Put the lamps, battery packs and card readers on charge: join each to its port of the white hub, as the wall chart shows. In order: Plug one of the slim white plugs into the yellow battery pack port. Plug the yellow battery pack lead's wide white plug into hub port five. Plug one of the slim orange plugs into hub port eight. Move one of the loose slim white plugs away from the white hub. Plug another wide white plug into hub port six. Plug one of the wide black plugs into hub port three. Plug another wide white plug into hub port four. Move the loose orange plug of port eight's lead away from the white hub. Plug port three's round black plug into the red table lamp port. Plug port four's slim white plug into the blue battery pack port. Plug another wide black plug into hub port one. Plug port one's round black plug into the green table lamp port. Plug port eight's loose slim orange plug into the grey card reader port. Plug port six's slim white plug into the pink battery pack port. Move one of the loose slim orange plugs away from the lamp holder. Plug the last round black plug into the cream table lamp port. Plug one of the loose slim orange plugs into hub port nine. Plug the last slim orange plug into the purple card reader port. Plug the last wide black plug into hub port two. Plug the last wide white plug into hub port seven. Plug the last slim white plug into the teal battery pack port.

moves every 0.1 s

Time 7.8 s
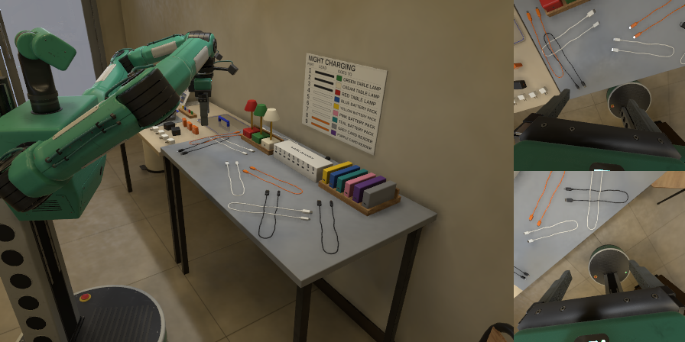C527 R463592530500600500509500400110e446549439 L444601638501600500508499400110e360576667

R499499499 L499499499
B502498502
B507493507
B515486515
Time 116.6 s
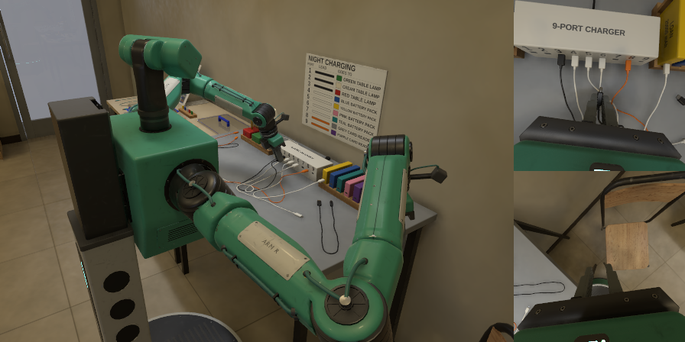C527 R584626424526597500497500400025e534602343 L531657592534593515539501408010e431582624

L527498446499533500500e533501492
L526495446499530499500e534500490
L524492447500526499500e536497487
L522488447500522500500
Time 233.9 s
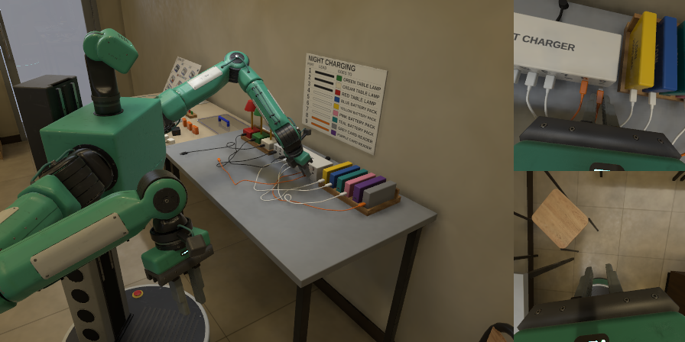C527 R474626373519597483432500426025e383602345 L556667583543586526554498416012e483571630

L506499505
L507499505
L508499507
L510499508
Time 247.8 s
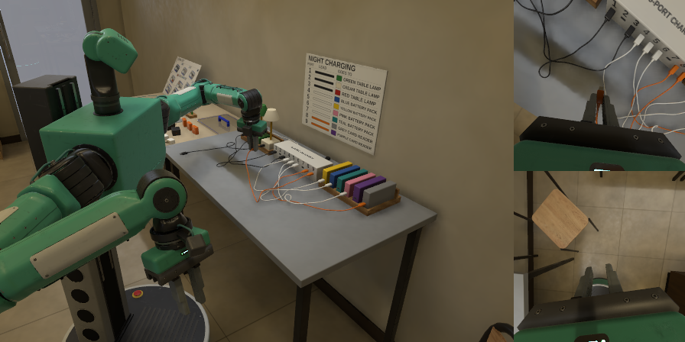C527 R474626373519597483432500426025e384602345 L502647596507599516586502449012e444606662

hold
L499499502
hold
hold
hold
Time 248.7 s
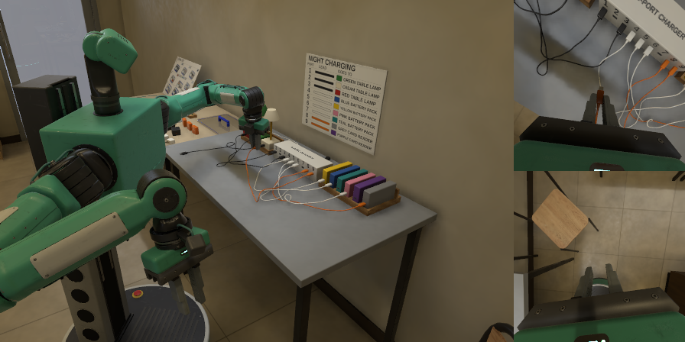C527 R474626374519597483432500426025e384602345 L505642590508598516584502446012e450607660

L518471460502507498500e553494476
Re501500500 L520468455502508498500e554480471
L521465453502508498500e550464468
L521465453501508498500e543454465
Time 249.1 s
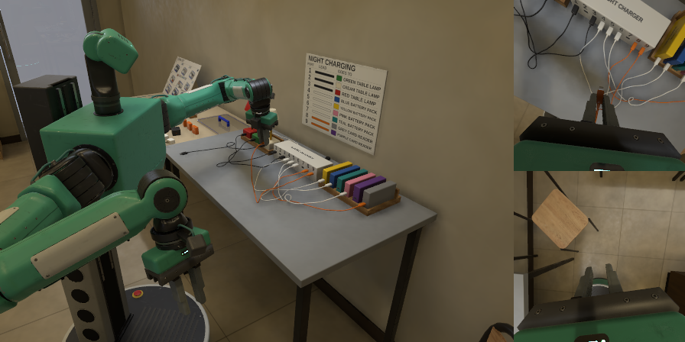C527 R474626373519597483432500426025e384602345 L513629571512598518578502437012e472599648

L522467454501508497500e535450465
L523471455501507497500e529450463
L526478457501507498500e525454462
L531488459500508498500e525469461
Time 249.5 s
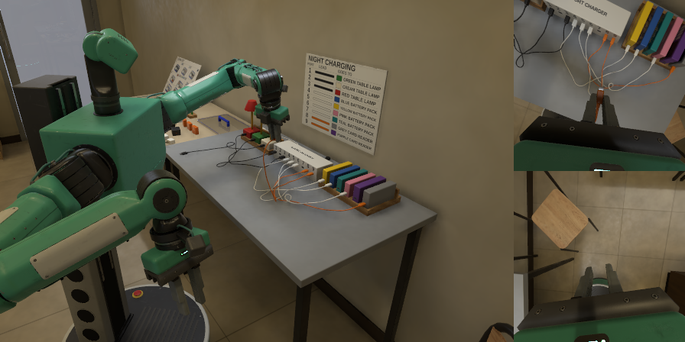C527 R474626373519597483432500426025e383602345 L523618552517597519571501429012e484578632

L537501462500508499500
L542512465500507499500
L546519467499507499500
L546522468499507499500
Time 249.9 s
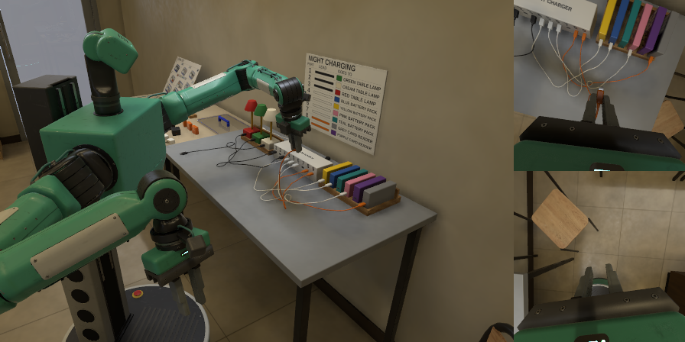C527 R474626373519597483432500426025e383602345 L540623536519597517563501423012e495576616

L546524468499507499500e524511462
L546525470499507499500e522511461
L544528476499506499500
L542533484499505500500
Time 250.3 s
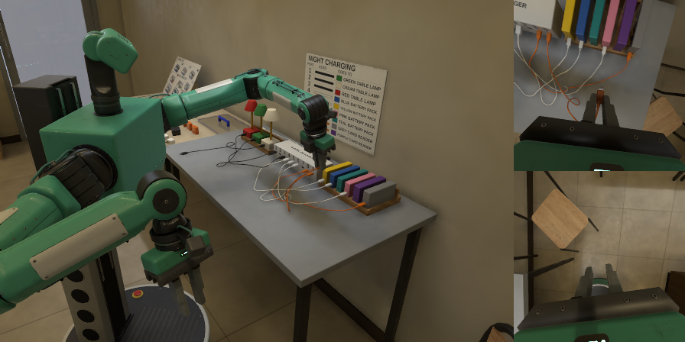C527 R474626373519597483432500426025e383602345 L559633523521597515556500417012e503581600

L539539495499504499500
L536544505
L532547512
L530548515
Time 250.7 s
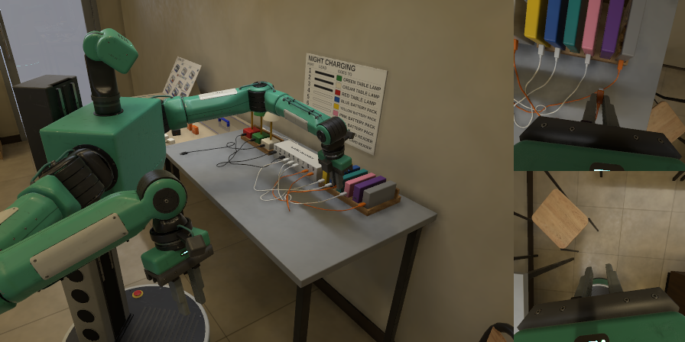C527 R474626373519597483432500426025e383602345 L574651524522597514554500416012e507591594

L526543515
L521537514
L514527512
L509518509
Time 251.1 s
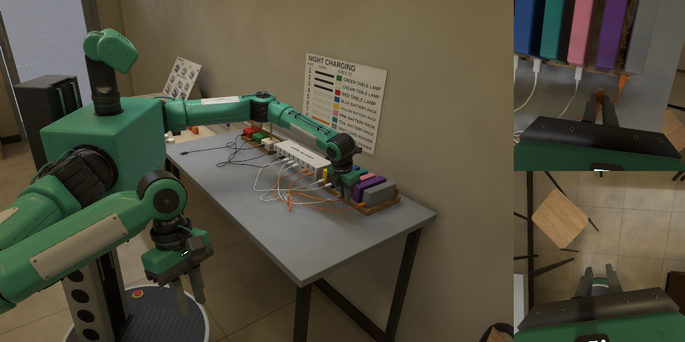C527 R474626373519597483432500426025e383602345 L583664529522597514554499416012e509600591

L504509506
L501504503
hold
hold
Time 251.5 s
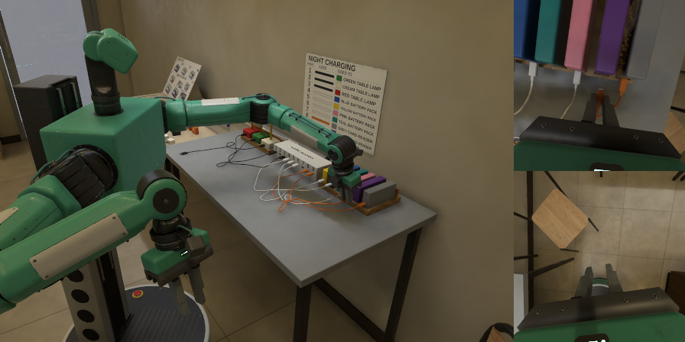C527 R474626373519597483432500426025e383602345 L584666529522596514554499416012e509602591

hold
hold
L502501504
L505502507499501500500
L507503509
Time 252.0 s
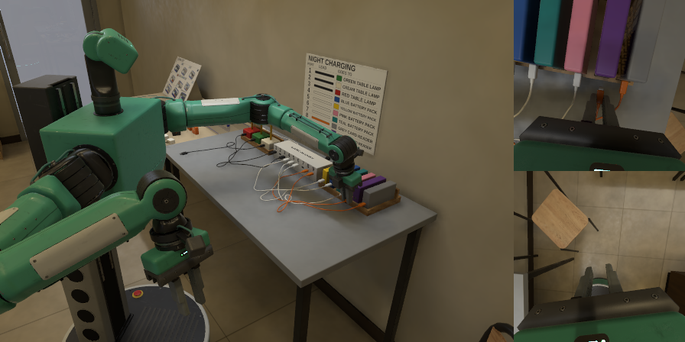C527 R474626373519597483432500426025e383602345 L585667531522597513554499416012e509603591

L508503510
L508502508
L506500506
L506499505
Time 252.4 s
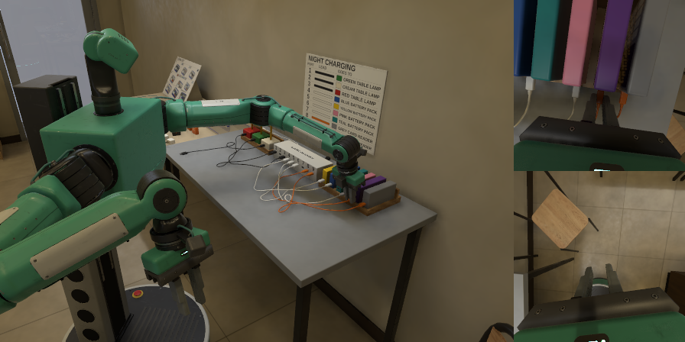C527 R474626373519597483432500426025e383602345 L588668533522597513553499415012e509604591

L507499506
L510499509
L512499511
L512500511
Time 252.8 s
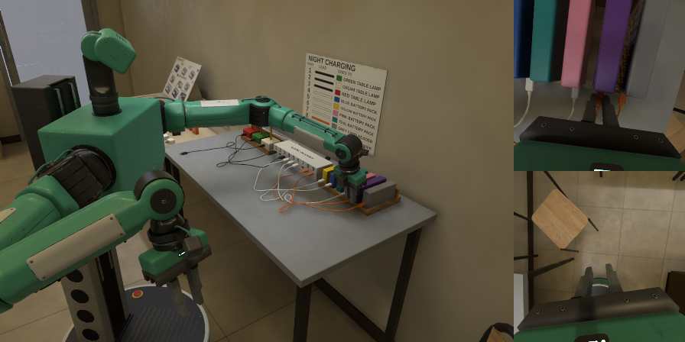C527 R473626373519597483432501426025e383602345 L589668533519597511553499415012e509605589

L513500511
hold
hold
L508500509
hold
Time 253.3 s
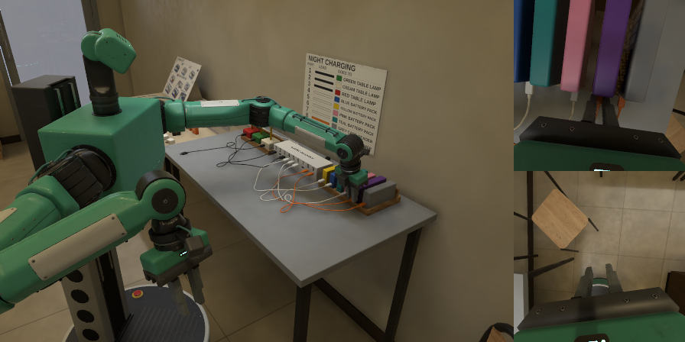C527 R474626373519597483432500426025e384602345 L590668534520597512553499415012e509605589

hold
L504500506
L500500504
L498500502
L497500501e501497499
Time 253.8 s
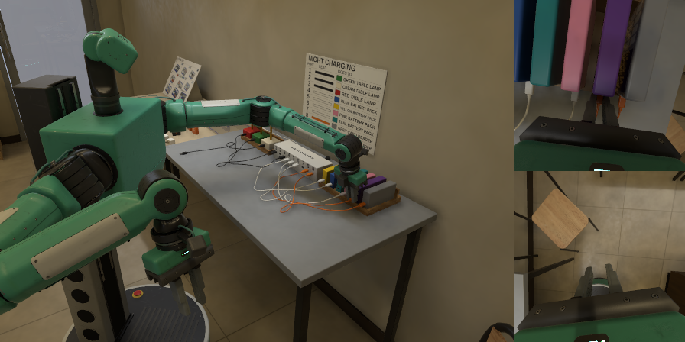C527 R475626373519597483432500426025e384602345 L590668534522597512553498415012e509604591

hold
hold
hold
hold
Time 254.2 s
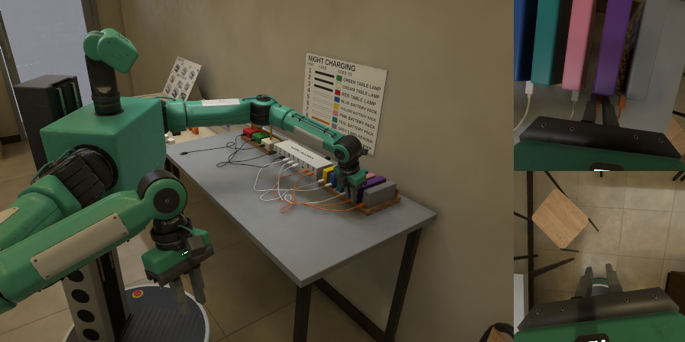C527 R474626373519597483432500426025e383602345 L590668534523597513553499415012e509603591

L498499501500500500510
L498499501500500500507
hold
hold
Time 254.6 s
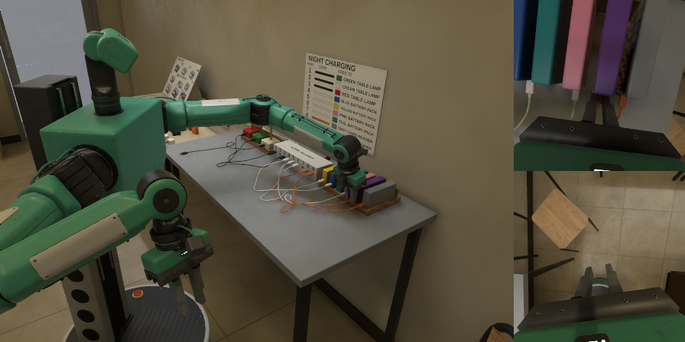C527 R474626373519597483432500426025e383602345 L589668534523596513553499415012e509603591

hold
hold
hold
L498495500
L496490500
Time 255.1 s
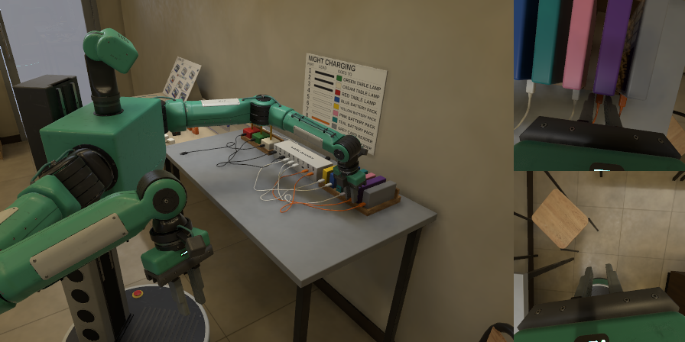C527 R474626373519597483432500426025e383602345 L589667534523597513553499415019e509603591

L491483502500502500500
L484479505500506500500
L474480512500512499500
L463484521500518499500e482489546
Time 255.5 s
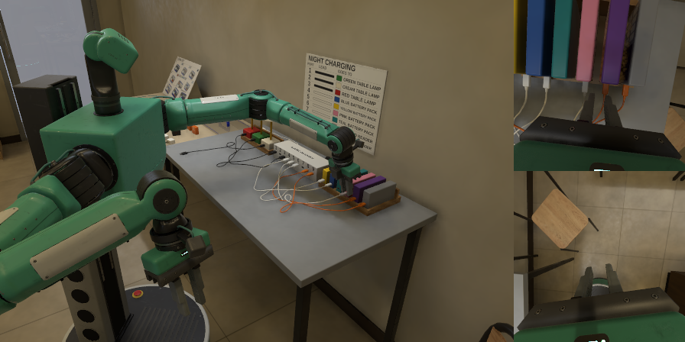C527 R474626373519597483432500426025e383602345 L583660536524596511546499411019e506599599

L454490530500523499500e473493558
L449495535500526498500e466497562
L447499538501529498500e459500563
L446500539501530498503e453502561
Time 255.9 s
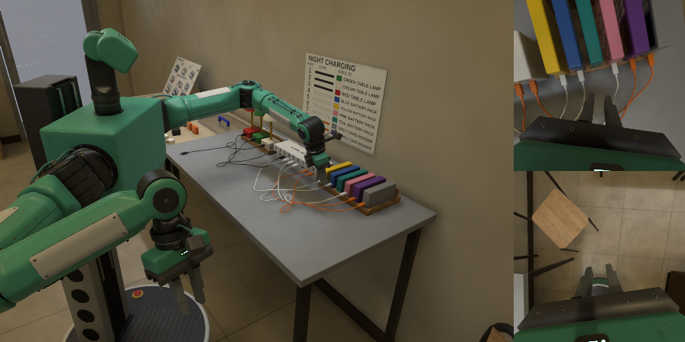C527 R474626373519597483432500426025e383602345 L564658550530595502511499401019e493597625

L445501539500530499500e448506558
L445500538499529499500e444506553
L444500538499530498500e437506550
L444501538499530498500
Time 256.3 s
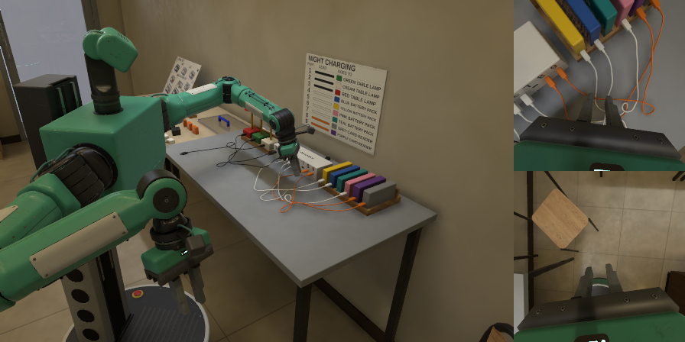C527 R474626373519597483432500426025e383601345 L542658566532594488469499405022e470599649

L444501538499530499500
L444500538499530499500
L443500538499530499500
L443500538498530499503
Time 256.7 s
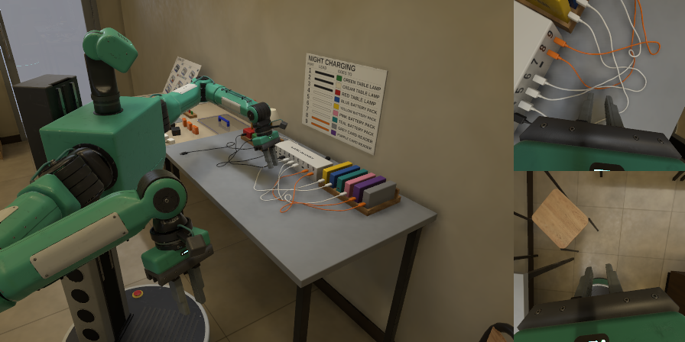C527 R474626374519597483432500426025e383602345 L519658583526593475432499427022e440603664

L443500538498530499500e423508511
L443500538498530499500e425511505
L442500538498530499500
L443500539497530499500
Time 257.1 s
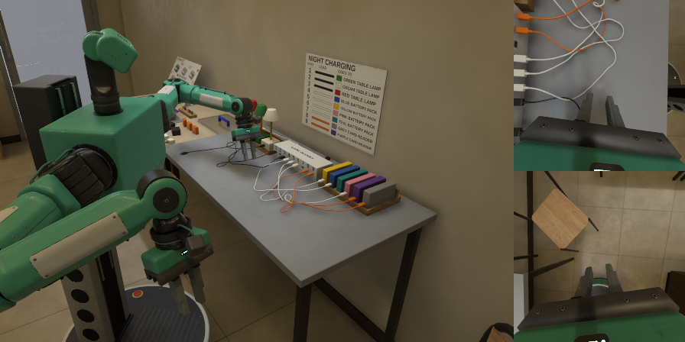C527 R474626374519597483432500426025e384602345 L496658599515592463408500462025e408607668

L442500539497530500500e438507491
L442500540498530501500e446510488
L441499540498530501500
L441500540497530501500
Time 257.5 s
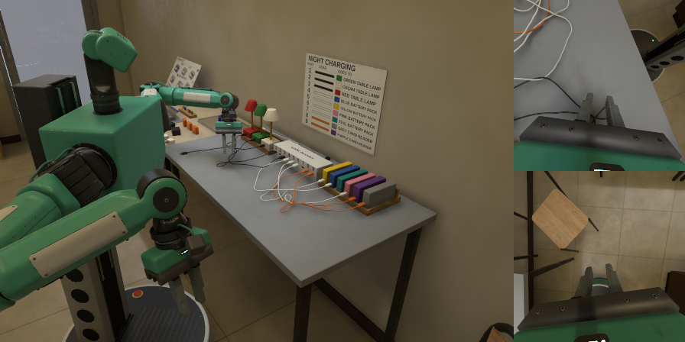C527 R474626374519597483432500426025e383601345 L473658616499590457400500503025e384610664

L441500541497531501500e460502485
L442500541497530501503
L442499542498530502500e468479486
L441499542498530502500e473452486
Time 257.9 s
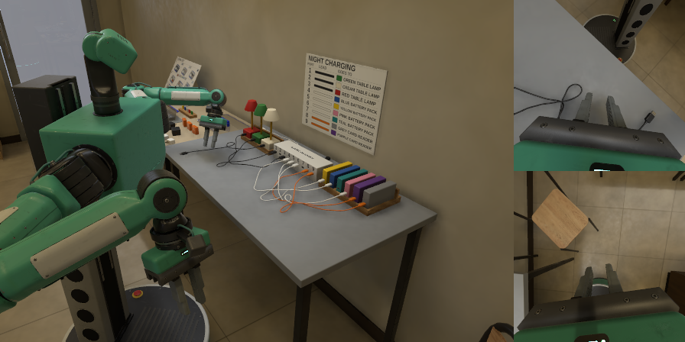C527 R474626374519597483432500426025e384602345 L450659633480589458410501544028e367608658

L442500542498530502500e480438486
L444501540498528502500e485445485
L452503535499525502500
L462507529499520502500
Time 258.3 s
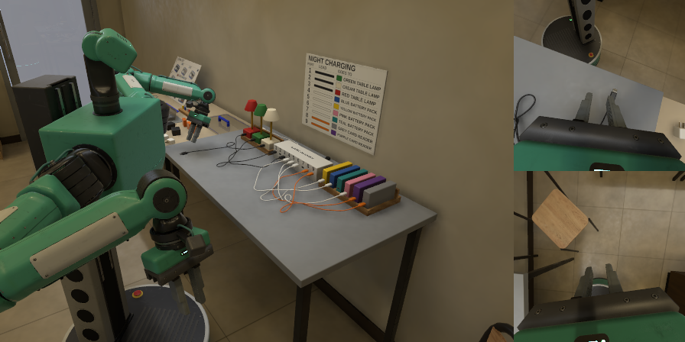C527 R474626373519597483432500426025e384602345 L428659650464587467434501575028e359588652

L476510519499513501500
L486511511500507501500
L494508505
hold
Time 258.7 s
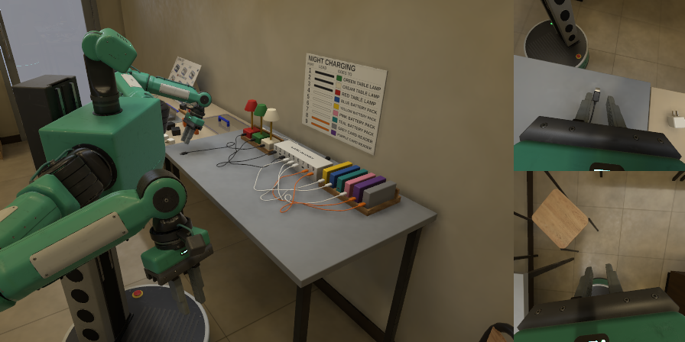C527 R474626374519597483432500426025e384602345 L421664656458586472444500583028e358587651

L500501500
hold
hold
hold
hold
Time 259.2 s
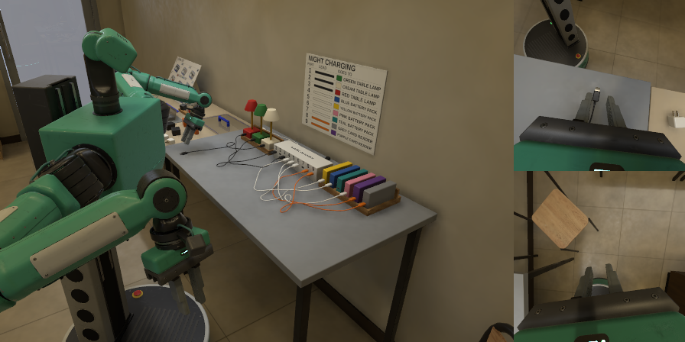C527 R474626374519597483432500426025e384602345 L421664656458586472444500583028e358587651

L499506499500501500500
L499513497500503500500
L499521497
L500524498500502500500
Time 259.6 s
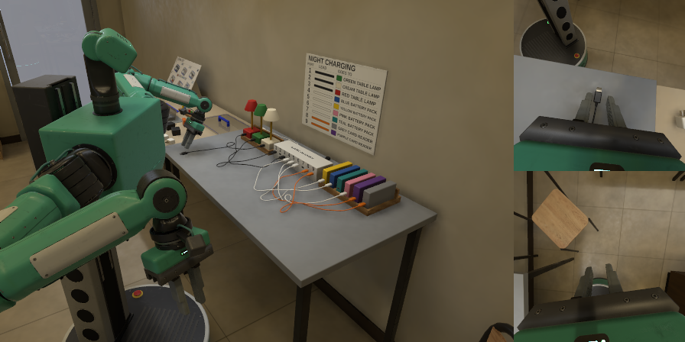C527 R474626374519597483432500426025e384602345 L421671655457586473447500585028e360587652

L500522499e505508505
L500516500
L499509500
hold
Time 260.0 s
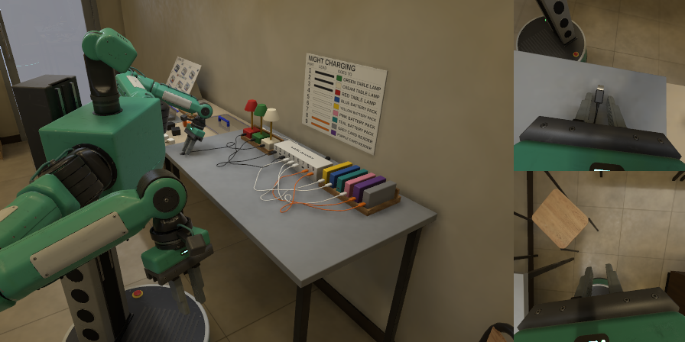C527 R474626374519597483432500426025e384602345 L421677654457586474447500585028e362590654

hold
L499500500
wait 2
L498500499500500500495
L498500499500501500472
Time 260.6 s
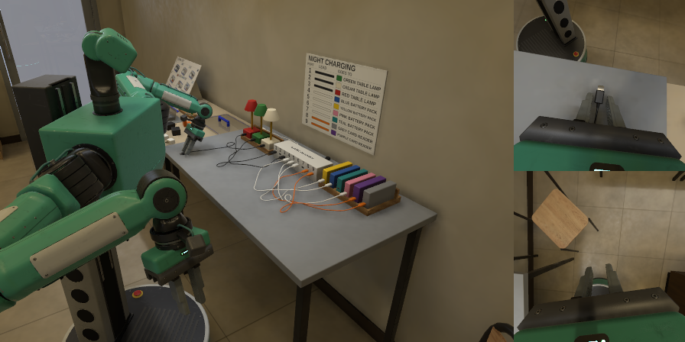C527 R474626374519597483432500426025e384602345 L421677654457586474447500585016e362590654

hold
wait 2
L499499500
L499495500
L500490501500499500500
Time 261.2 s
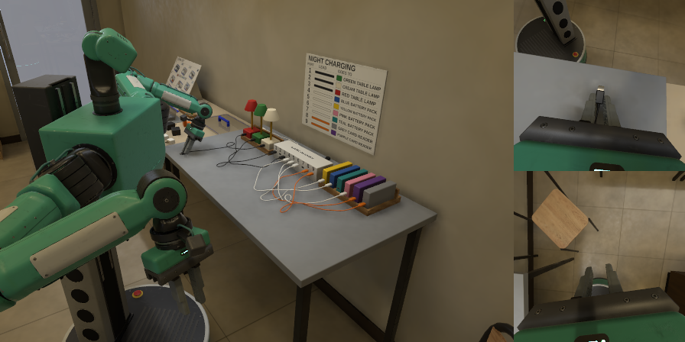C527 R474626374519597483432500426025e384602345 L421676654457586474448500585015e361589653

L502480502500498500500
L504470503500497500500e495496496
L506459502500492500500e493492494
L509451502500486500500e497478493
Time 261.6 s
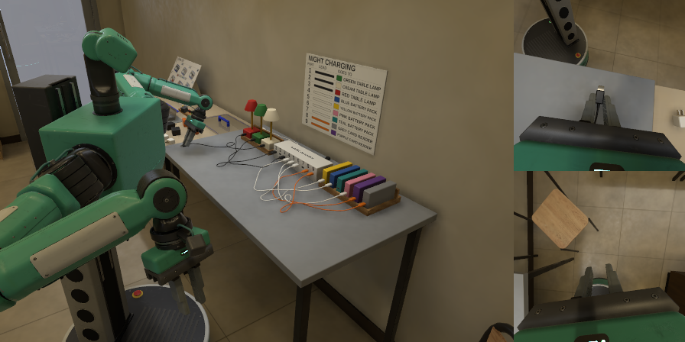C527 R474626374519597483432500426025e384602345 L423664655459587472443500582015e359587652

L514447501500479500500e501474494
L520446500500472500500
L524447499500467500500
L525448498500465500500
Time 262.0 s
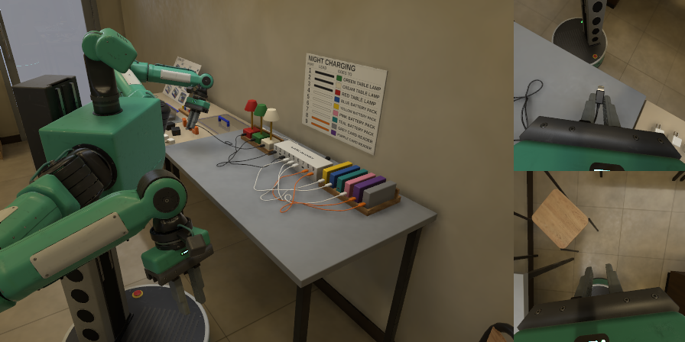C527 R474626374519597483432500426025e384602345 L431642655472587459417500556015e359578649

L526453496500465500500
L529457493500464500500
L532463490499463500500e498494496
L534468487500463499500e495497495
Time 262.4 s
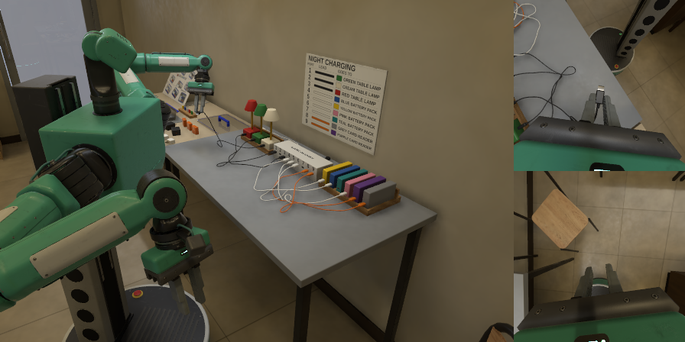C527 R474626374519597483432500426025e384602345 L443624652495587450400499508015e358573647

L535473486500464499500e493507498
L535475485500464499500e495518503
L535477485500464499500e498529508
L535480486500464500500e503529511
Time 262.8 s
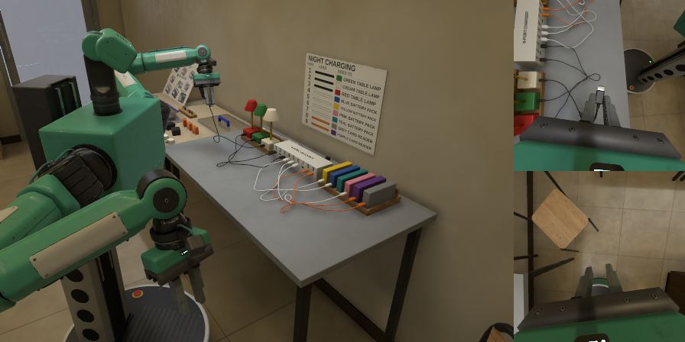C527 R474626374519597483432500426025e384602345 L457613645521587455409500458015e356579648

L536486485500464500500e506517509
L538494484500464499500e506496503
L540507481500465499500
L541518480501466499500
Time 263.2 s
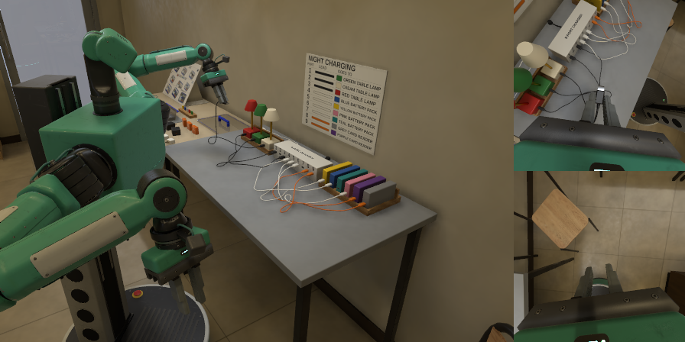C527 R474626374519597483432500426025e384602345 L473611638540587470441499419015e359580650

L542527480501466500500
L543531480501466499500
L541532481500468499500
L538531482500470499500
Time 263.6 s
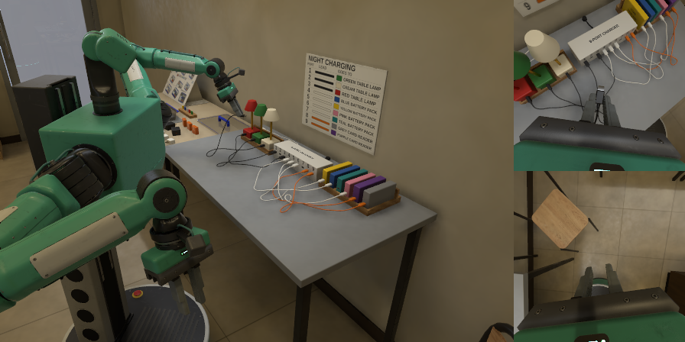C527 R474626373519597483432500426025e384602345 L491623629549587493486500401015e373564652

L537534484500471499500
L536538487501472499500e572496520
L535543492500474499500
L533546498500476499500
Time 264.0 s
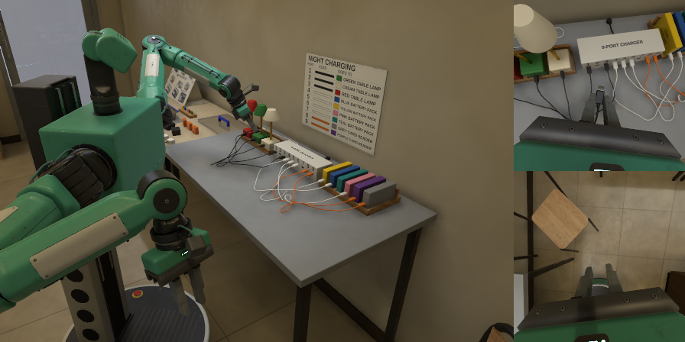C527 R474626373519597483432500426025e384602345 L506638623548587512525500403015e402561658

L530547502500479499500
L527547505500482499500
L523542507500486499500
L519536507501490500500
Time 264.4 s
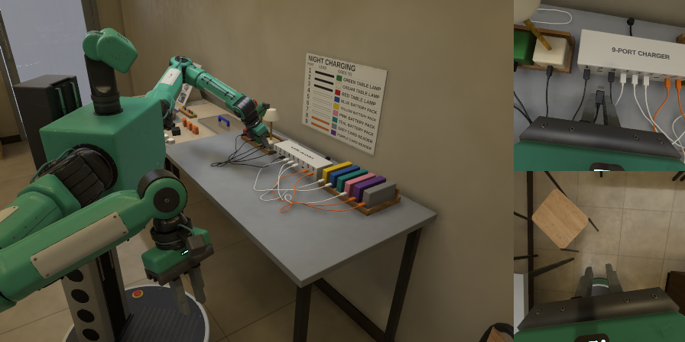C527 R474626374519597483432500426025e384602345 L518657624544587523549498413015e422584666

L513526507501495500500
L508517506
L504508504500499500500
L501504502
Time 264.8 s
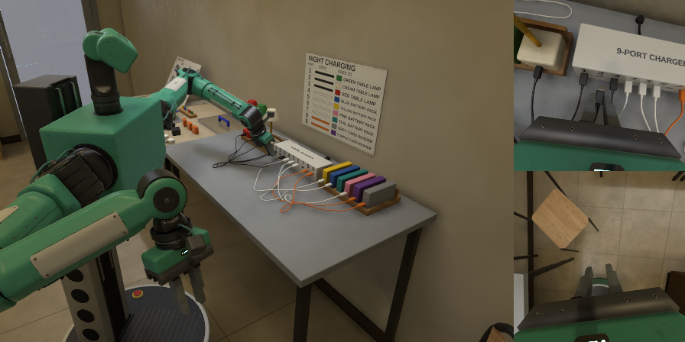C527 R474626374519597483432500426025e383602345 L523665626543587526554499416015e427595666

hold
hold
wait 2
L501501504
L504502507501501500500
